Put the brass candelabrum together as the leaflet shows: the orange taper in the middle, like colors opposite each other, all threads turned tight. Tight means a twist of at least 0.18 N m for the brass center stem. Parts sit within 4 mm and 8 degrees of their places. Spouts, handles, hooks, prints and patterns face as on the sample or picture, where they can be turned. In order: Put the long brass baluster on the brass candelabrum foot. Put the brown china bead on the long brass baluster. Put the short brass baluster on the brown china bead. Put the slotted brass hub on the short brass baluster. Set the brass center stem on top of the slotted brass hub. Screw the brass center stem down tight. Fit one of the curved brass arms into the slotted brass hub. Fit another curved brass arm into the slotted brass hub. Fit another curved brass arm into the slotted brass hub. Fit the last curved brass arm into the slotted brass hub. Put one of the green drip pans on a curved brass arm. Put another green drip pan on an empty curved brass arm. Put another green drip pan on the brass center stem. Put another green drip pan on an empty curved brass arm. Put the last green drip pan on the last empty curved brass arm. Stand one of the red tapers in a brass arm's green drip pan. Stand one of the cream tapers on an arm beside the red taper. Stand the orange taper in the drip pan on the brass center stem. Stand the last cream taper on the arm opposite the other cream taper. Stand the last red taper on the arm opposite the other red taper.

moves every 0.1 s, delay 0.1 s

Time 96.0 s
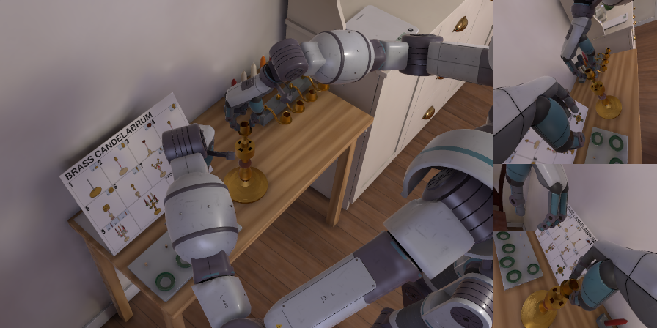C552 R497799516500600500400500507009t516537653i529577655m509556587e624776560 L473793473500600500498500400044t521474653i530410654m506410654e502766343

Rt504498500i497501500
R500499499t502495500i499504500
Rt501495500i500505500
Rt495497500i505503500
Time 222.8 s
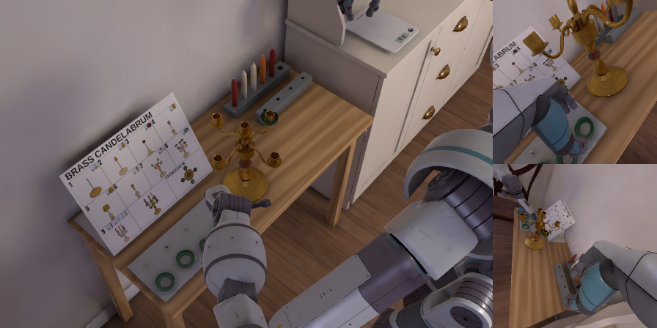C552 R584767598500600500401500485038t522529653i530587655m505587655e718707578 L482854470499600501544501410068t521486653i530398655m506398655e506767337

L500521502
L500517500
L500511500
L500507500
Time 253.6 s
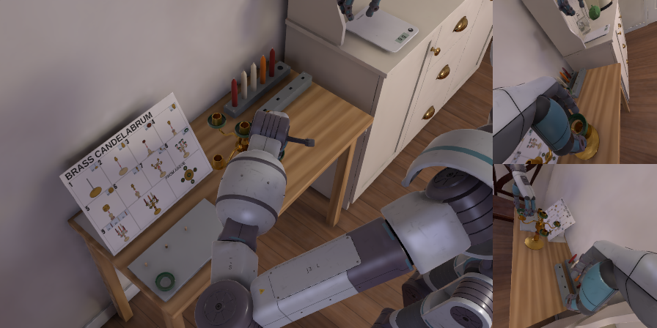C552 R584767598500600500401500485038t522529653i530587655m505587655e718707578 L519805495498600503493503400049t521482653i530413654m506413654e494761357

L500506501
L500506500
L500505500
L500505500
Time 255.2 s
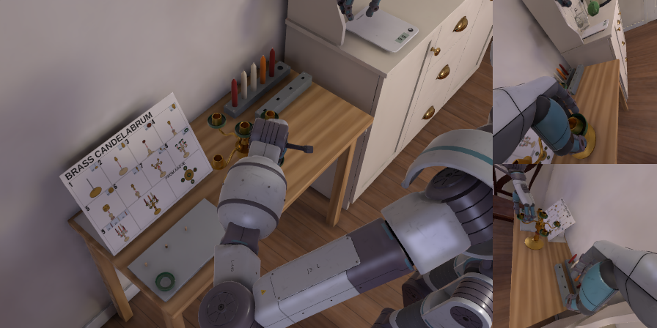C552 R584767598500600500401500485038t522529653i530587655m505587655e718707578 L519813496498600502493502400049t521482653i530413655m506413654e496764357

Lt500498500i500501500m500501500
Lt500501500i500499500m500499500
hold
Lt500501500i500499500m500499500
Lt500501500i500499500m500499500
Lt500503500i500497500m500497500
Lt500506500i500491500m500491500
Lt500504500i500490500m500489500
Lt500501500i500492500m500492500
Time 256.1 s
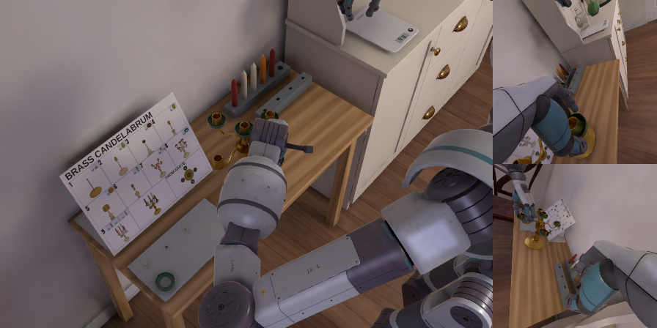C552 R584767598500600500401500485038t522529653i530587655m505587655e718707578 L519813496498600502493502400061t521487653i530406655m506406655e496764357

Lt500498500
Lt500497500
Lt500497500
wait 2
L500491500t500501500i500498500m500498500
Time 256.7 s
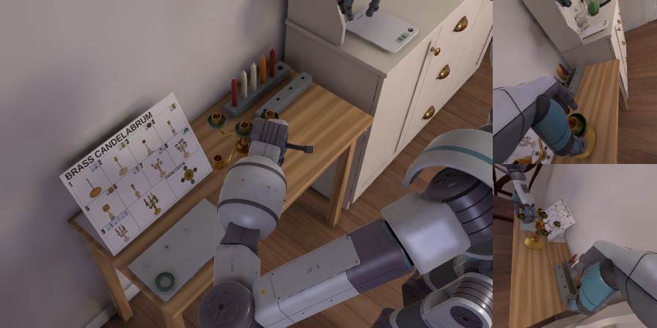C552 R584767598500600500401500485038t522529653i530587655m505587655e718707578 L519813496498600502493502400064t521485653i530400655m506400655e496764357

L499481499
L495475495
L490476489499499500500
L479486479499497500500
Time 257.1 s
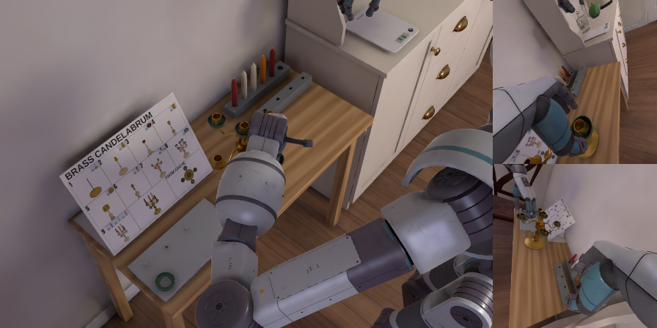C552 R584767598500600500401500485038t522529653i530587655m505587655e718707578 L518805495498600502493502400067t521485653i530398655m506398655e494761357

L469497470500496500500
L464506466500496499500e506476460
L463511465500495499500
L463515467500495500500
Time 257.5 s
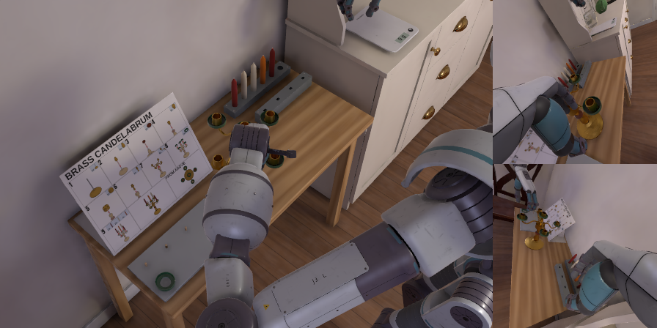C552 R584767598500600500401500485038t522529653i530587655m505587655e718707578 L504804482499600501499501400067t521486653i530398655m506398655e495752344

L465519468500495500500
L465520469500494500500
L465521469499494500500
L465522468499494500500
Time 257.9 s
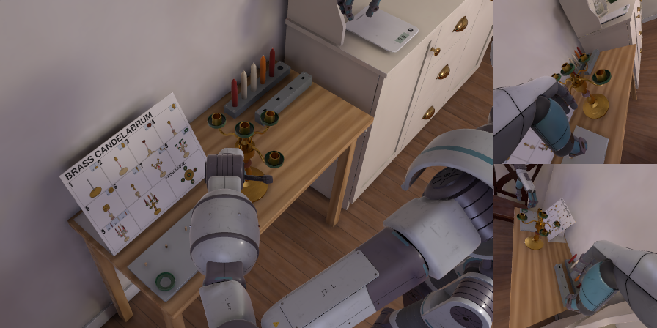C552 R584767598500600500401500485038t522529653i530587655m505587655e718707578 L489812468499600501508502400067t521486653i530398655m506398655e500745330

L466524469500494500500
L466524469500494500500
L467524470500494500500
L467525470500495500500
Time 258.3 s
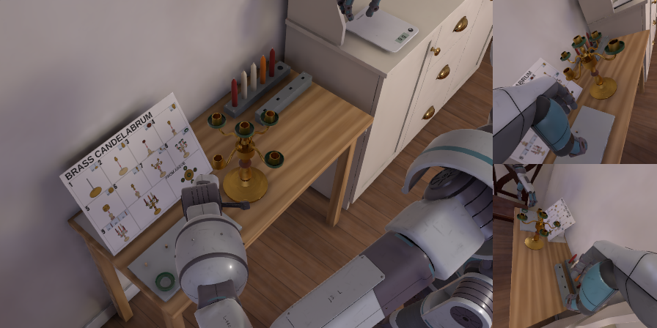C552 R584767598500600500401500485038t522529653i530587655m505587655e718707578 L473822454499600501517501401067t521486653i530398655m506398655e503740322

L467527470500495500500
L467527471500494500500e502495495
L468527471500494500500
L468528471500495500500
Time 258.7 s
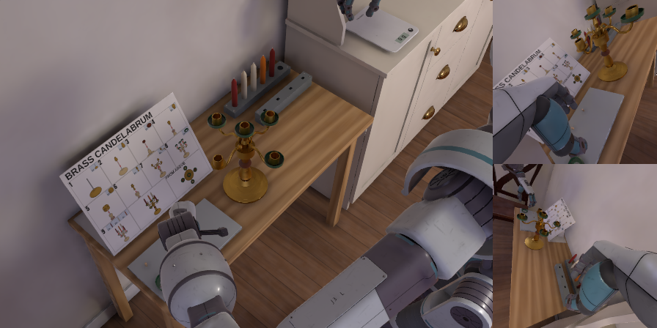C552 R584767598500600500401500485038t522529653i530587655m505587655e718707578 L459834440500600501525501403067t521486653i530398655m506398655e505738318

L469529471499496500500
L471530473499496501500
L475529478500496501500
L484525486
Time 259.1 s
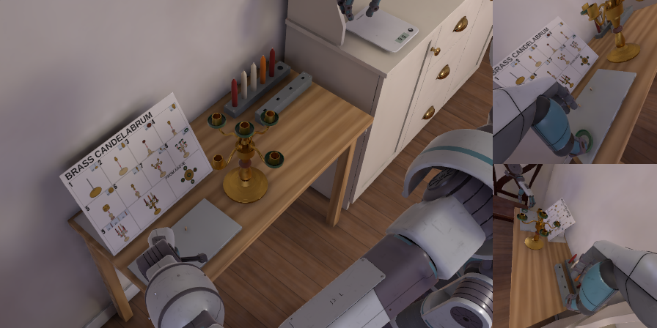C552 R584767598500600500401500485038t522529653i530587655m505587655e718707578 L446847428500600501531501405067t521486653i530398655m506398655e506740318

L493519494
L498510499
L500503500
hold
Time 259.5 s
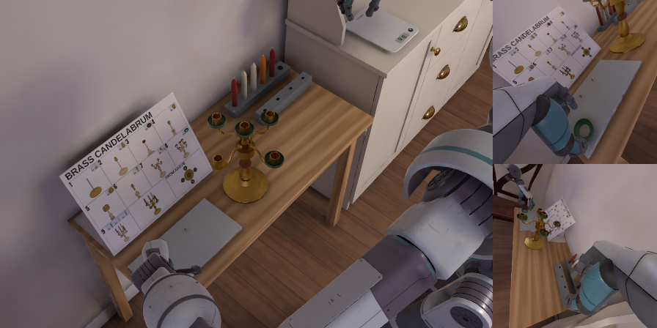C552 R584767598500600500401500485038t522529653i530587655m505587655e718707578 L443854426500600501532501405067t521486653i530398655m506398655e506744320

hold
L500507500
L500515500
L501521499
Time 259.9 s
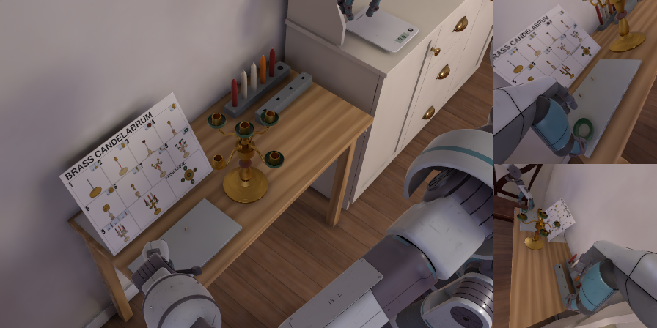C552 R584767598500600500401500485038t522529653i530587655m505587655e718707578 L443854426499600501532501405067t521486653i530398655m506398655e506745320

L500521499
L500516499
L500510500
L499505499500500500500
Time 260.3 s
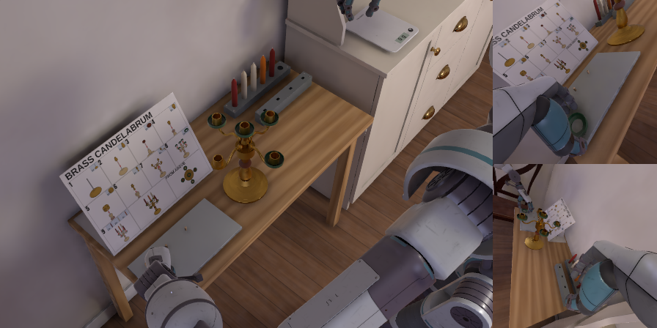C552 R584767598500600500401500485038t522529653i530587655m505587655e718707578 L443863425500600501532501405067t521486653i530398655m506398655e506750322

L500504500
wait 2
Lm500499500
hold
Lt500498500i499502500m500501500
L500501500t500494500i499505500m500505500
hold
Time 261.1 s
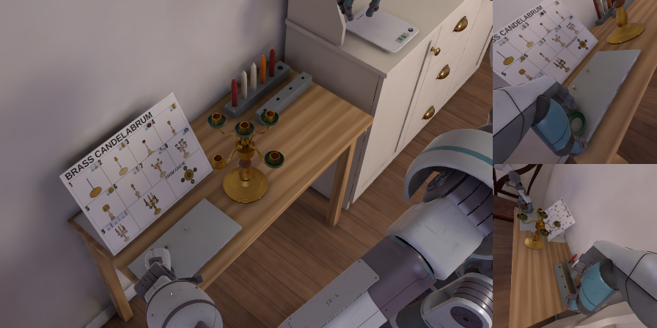C552 R584767598500600500401500485038t522529653i530587655m505587655e718707578 L443865425500600501532501405067t521486653i530399655m506398654e507751323

Lt500499500i500505500m500505500
Li500505500m500505500
L500502500i500505500m500505500
L500502500i500505500m500505500
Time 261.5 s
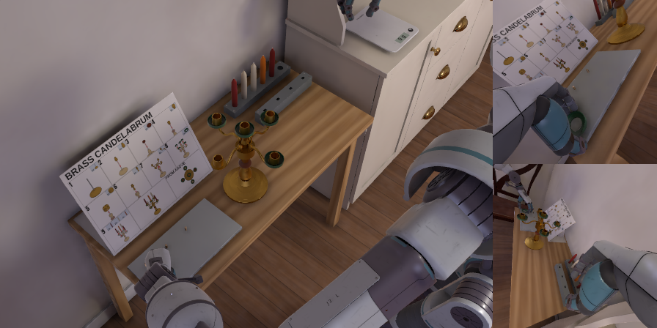C552 R584767598500600500401500485038t522529653i530587655m505587655e718707578 L443865425500600501532501405061t521485653i529403655m506404654e507751323

Li500506500m500505500
Lt500499500m500505500
Li500506500m500505500
Li500506500m500505500
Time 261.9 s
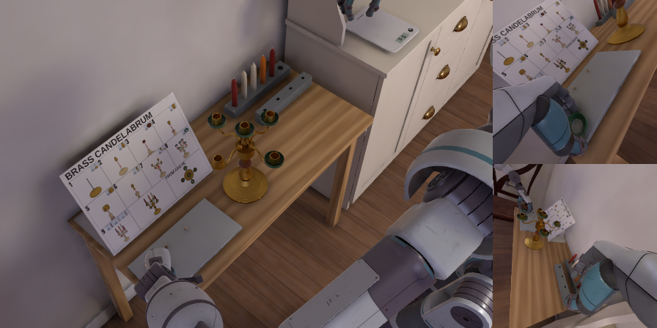C552 R584767598500600500401500485038t522529653i530587655m505587655e718707578 L443865426500600501532502405057t521486653i529407655m506411654e507751323

L500503499i500507499m500505500
Li500507499m500505500
Li500507500m500499500
L500502499m500499500
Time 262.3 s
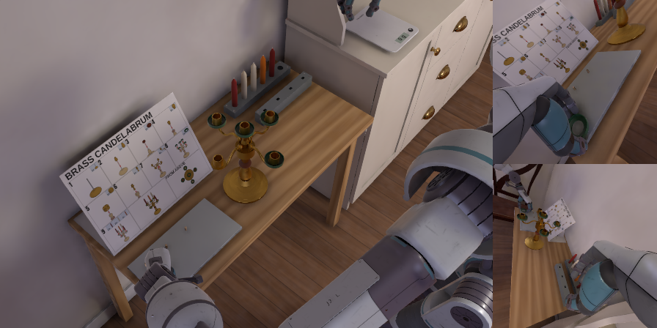C552 R584767598500600500401500485038t522529653i530587655m505587655e718707578 L443865426500600502532502405052t521486653i529413654m506416654e507751323

Lt500496500i501500500m500501500
Lt500492500i500502499
Lt500491500i500503499m500503500
Lt500491499i500505499m500503499
Lm500504499
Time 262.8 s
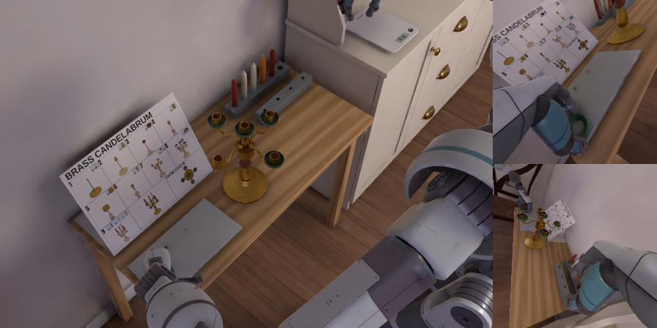C552 R584767598500600500401500485038t522529653i530587655m505587655e718707578 L443865425500600501532501405050t521485653i530414655m506415655e507751323

hold
hold
L500494500
L502486502
L505474511
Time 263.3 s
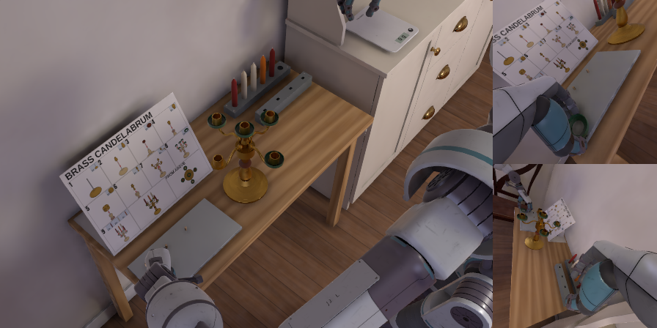C552 R584767598500600500401500485038t522529653i530587655m505587655e718707578 L443864425500600501532501405049t522485653i530415654m505416654e507751323

L510466519
L514461527
L516460531500500499500
L517461532
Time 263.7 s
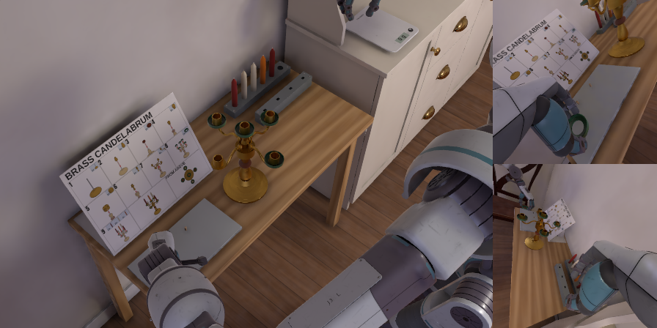C552 R584767598500600500401500485038t522529653i530587655m505587655e718707578 L447850433499600501532501405049t521485653i530415654m505416655e505745321

L518462532501500499500
L518462533
L518462534
L518463535
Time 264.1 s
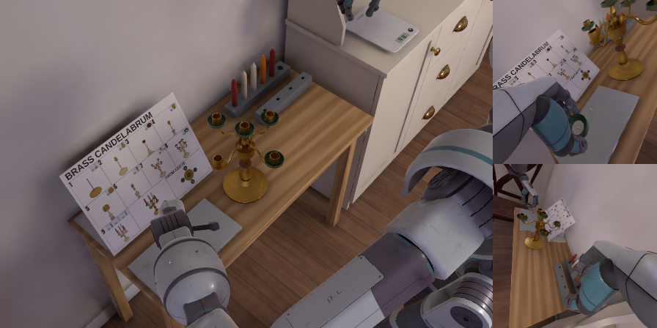C552 R584767598500600500401500485038t522529653i530587655m505587655e718707578 L455833447500600502532502405049t521485653i530415654m505416655e504743323

L519465535501501499500
L519465536e490503517
L518466536
L519467537500500499500
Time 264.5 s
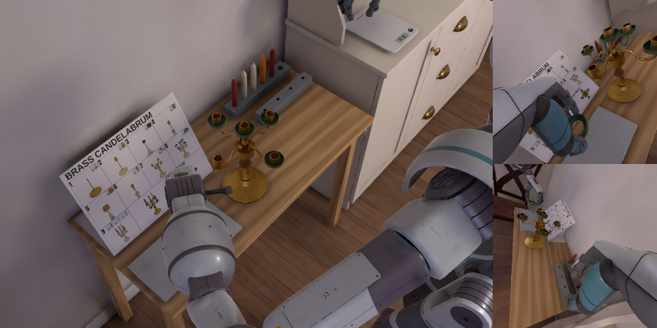C552 R584767598500600500401500485038t522529653i530587655m505587655e718707578 L462819461501600503532502405049t521485653i530415654m505416655e500744329

L520468538
L521471540501500499500
L522476540
L519487537
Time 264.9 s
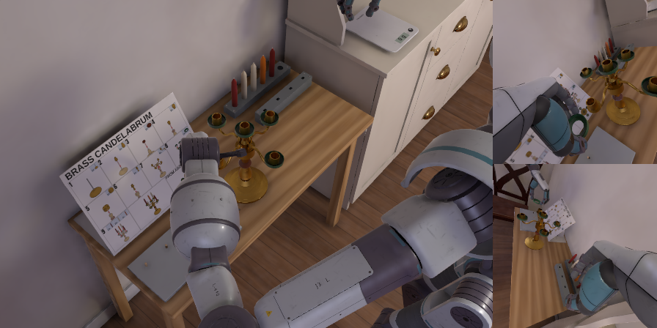C552 R584767598500600500401500485038t522529653i530587655m505587655e718707578 L472803480502600503532502405049t521485653i530415654m505416655e495749340

L516498531
L510510519
L505515508
L502511501
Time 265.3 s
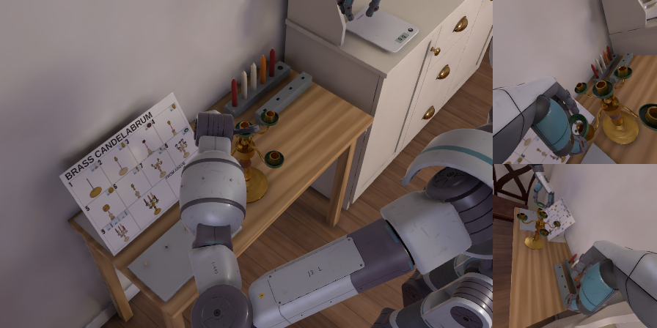C552 R584767598500600500401500485038t522529653i530587655m505587655e718707578 L478800493502600503532503405049t521485653i530415655m505416655e493755352

L500504500
hold
L500500500
hold
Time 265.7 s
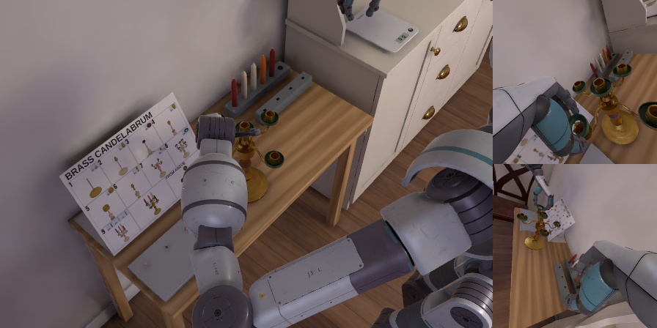C552 R584767598500600500401500485038t522529653i530587655m505587655e718707578 L479804494502600504532503405049t521485653i530415655m505416655e493756353

L499502500501500500500
L499504500502500500500
L499505500
L500505500
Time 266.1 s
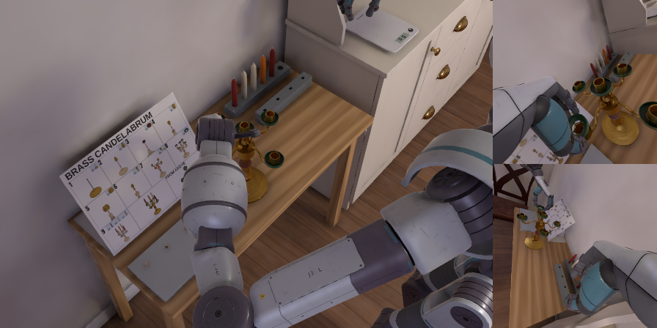C552 R584767598500600500401500485038t522529653i530587655m505587655e718707578 L479805494502600505532504405049t521485653i530415655m505416655e494757352

L501506501e500499500
L501506501
L500504500
L500506499
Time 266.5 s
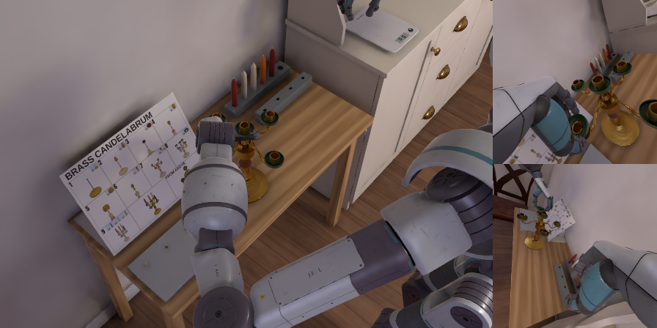C552 R584767598500600500401500485038t522529653i530587655m505587655e718707578 L479807494502600505531504405049t521485653i530415655m505416655e494757352

L500505500
L500505500
L500505500
L500506500
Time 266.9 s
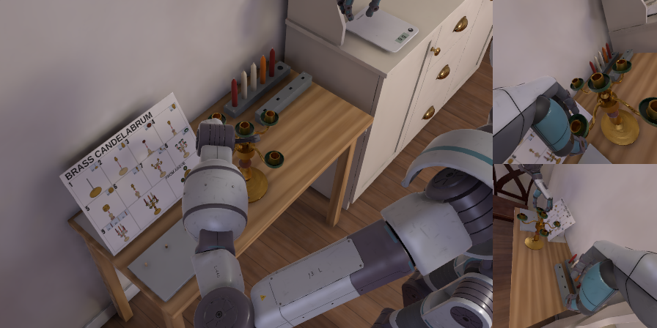C552 R584767598500600500401500485038t522529653i530587655m505587655e718707578 L479810494502600505531504405049t521485653i530415655m505416655e494758352

L500505501
L500505500
L500505500
L500504500
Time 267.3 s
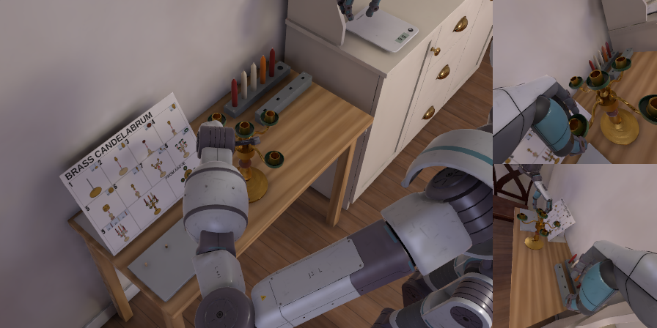C552 R584767598500600500401500485038t522529653i530587655m505587655e718707578 L479812494502600505531504405049t521485653i530415655m505416655e495759352

L500502500
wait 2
Lt500496500i500502500m500502500
Lt500501500i500501500m500501500
Li500499500m500499500
L500501500t500501500
Li500498500m500498500
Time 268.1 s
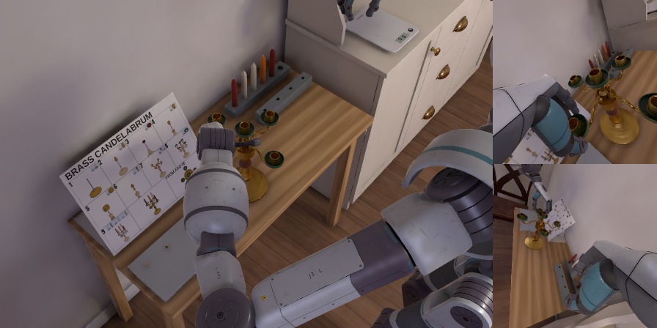C552 R584767598500600500401500485038t522529653i530587655m505587655e718707578 L479813494502600505531504405051t521486653i530414655m505416655e495759352

Lt500501500m500498500
Lt500505500i500495500m500495500
Lt500506500i500489500m500489500
Lt500503500i500488500m500487500
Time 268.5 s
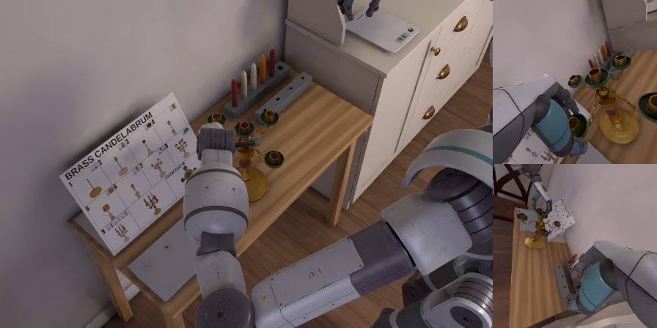C552 R584767598500600500401500485038t522529653i530587655m505587655e718707578 L479813494502600505531504405055t521488653i530412655m505413655e495759352

Lt500499500
Lt500497500
Lt500496500
Lt500496500
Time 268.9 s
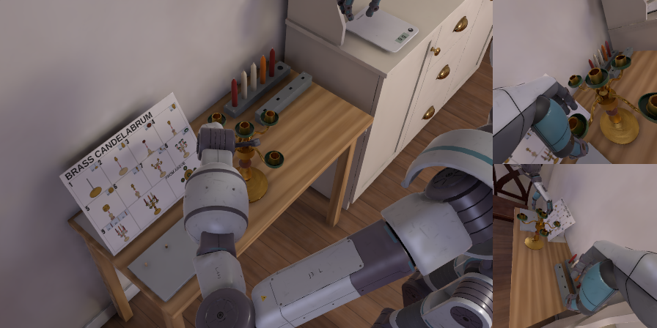C552 R584767598500600500401500485038t522529653i530587655m505587655e718707578 L479813494502600505531504405070t521490653i530400655m505400655e495759352

Lt500497500
Lt500497500
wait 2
R491504500i500499499m500499499 L500490499
R480509499 L500480498
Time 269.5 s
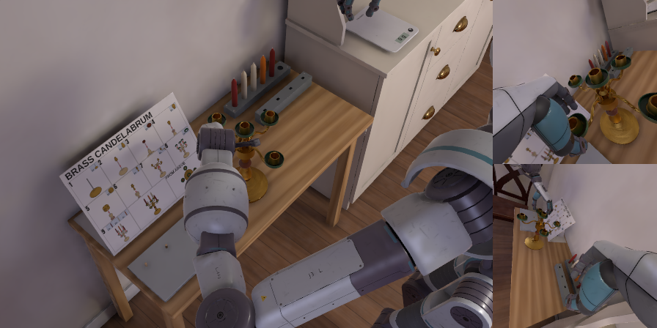C552 R583767598500600500401500485038t522529653i530587655m505587655e718707578 L479813494502600505531504405065t522485653i530400655m505400655e495759352

R467515499t500501500 L502475493
R457520498500501500500 L507475485
R453522498 L514476474499501501500
R452521497501502500500e455500512 L521478464498502501500
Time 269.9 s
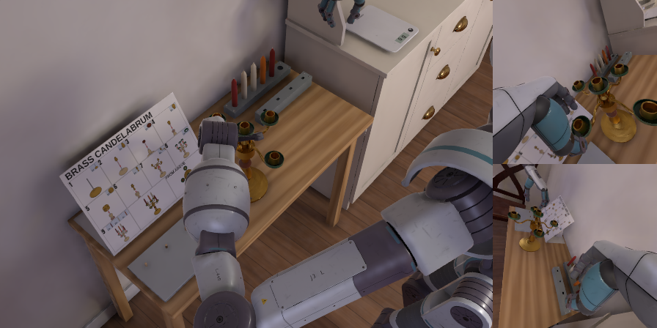C552 R571773598501600499401501485036t522530653i530586654m505586654e705708583 L480803491502600505532504405065t522485653i530400655m505400655e494754348

R453521497501502501500e454500510 L525483458498502500500
R453521497 L526486457499502500500
R453523498501502501500 L526490457499503500500
R452523499 L526492457498503500500
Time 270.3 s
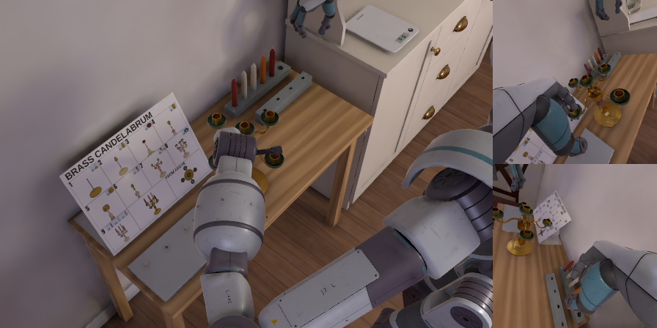C552 R547784597500600499401500488036t522530653i530586654m505586654e685709587 L492795471500600503529503404065t522485653i530400655m505400655e498743332

R452523499501502500500e451507502 L525493457498502500500
R452523498e450507500 L526493457498502499500
R452523498501502501500e451510497 L526494457498502499500
R453523498e452513495 L524494460499502500500
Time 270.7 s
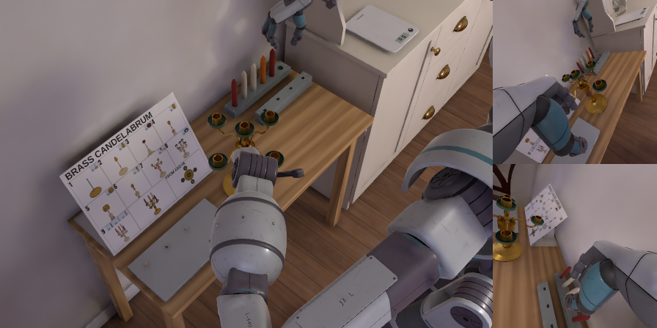C552 R526794596501600499401501490036t522530653i530586654m505586654e663712588 L503791452499600501525501403065t522485653i530400655m505400655e506727314

R454524498501501501500e452514492 L519495469
R454527498501502501500e452517490 L513498479499501499500
R453527499e453518488 L505499490
R455529500e453520485
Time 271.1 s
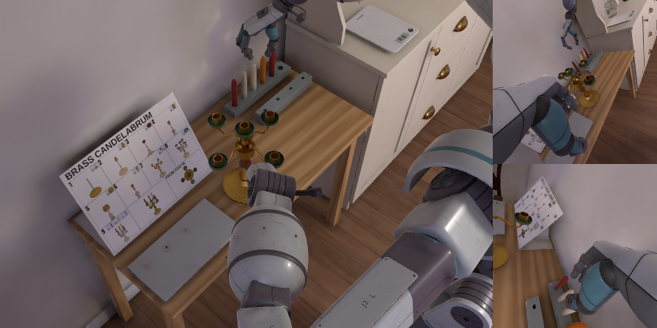C552 R506805595500600500400500492036t522530653i530586654m505586654e642719585 L510789440499600500524500403065t522485653i530400655m505400655e515710303

R459531499501501501500
R464529499501502501500
R478526499 L501500499
R490520500
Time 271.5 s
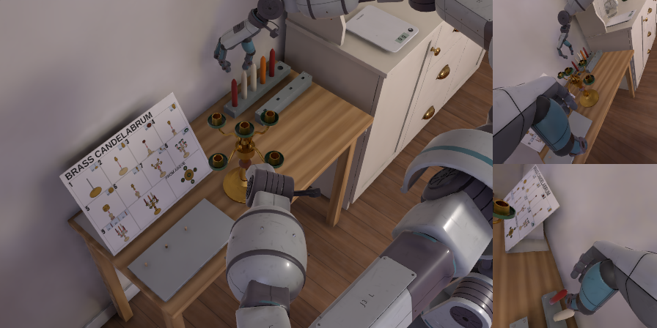C552 R491817595501600499400501494036t522530653i530586654m505586654e622729578 L510789440499600500524500403065t522485653i530400655m505400655e515709303

R498510502
hold
hold
hold
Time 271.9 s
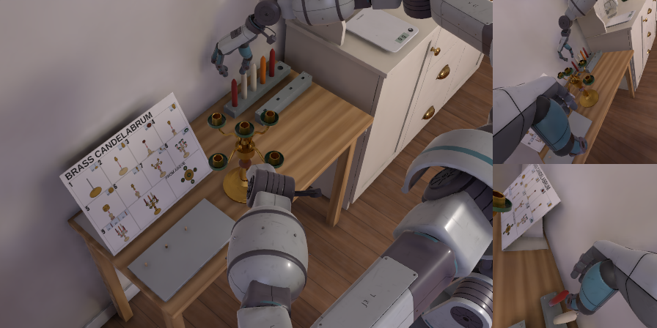C552 R488822595500600500400500494036t522530653i530586654m505586654e619733576 L510789440499600500524500403065t522485653i530400655m505400655e515709303

R500510500
R500519500e495509496
R500528500e493515494
R498529501e493518492
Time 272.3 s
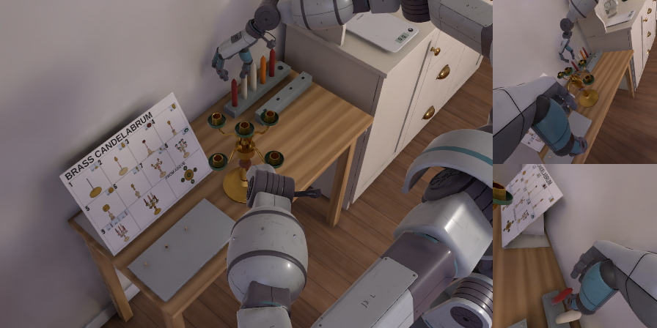C552 R488828595500600500400500494036t522530653i530586654m505586654e618735575 L510789439499600500524500403065t522485653i530400655m505400655e515709303

R500533500e493521491
R500530500e493520491
R499522500e494515492
R500515500e496510494
